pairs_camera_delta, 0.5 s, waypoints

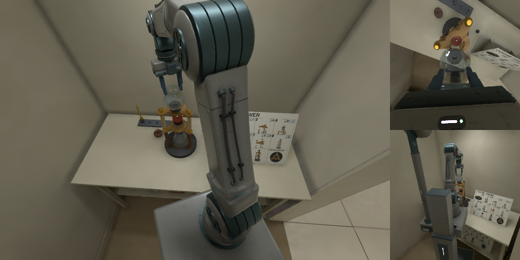R -88 -162 649, 8 73 68, 90 -34 27, 55. Base. Head -19 52. Camera 861, 0 -62 -79

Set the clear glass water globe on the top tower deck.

position x=-1 y=-18 z=+35 rotation rx=+0.3 ry=-0.1 rz=+0.0 grip=-10 | base forward=+0 left=+0 turn_left=+0.0
